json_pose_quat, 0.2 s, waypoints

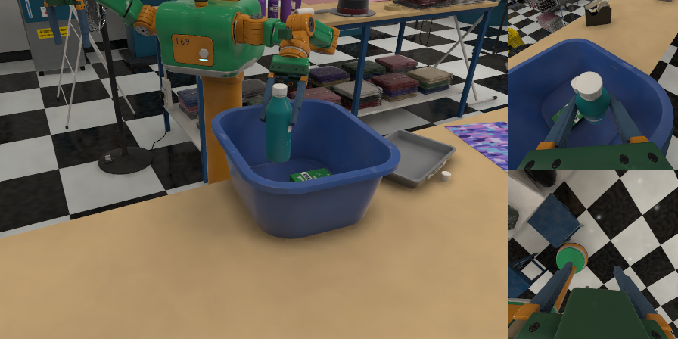R 346 -251 239, 0 0 -100, 0 -100 0, 80. L 488 367 167, 73 0 -68, -1 -100 -1, 54. Camera 1315 581 553, -81 -26 -52, -31 95 1
{"right": {"position": [0.346, -0.251, 0.239], "rotation": [0.001, 1.000, 0.000, -0.001], "gripper": 0.080}, "left": {"position": [0.488, 0.367, 0.167], "rotation": [0.003, -0.917, 0.004, -0.398], "gripper": 0.054}}

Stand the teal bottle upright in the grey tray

{"left": {"position": [0.468, 0.395, 0.207], "rotation": [0.023, -0.915, -0.040, -0.401], "gripper": 0.044}}
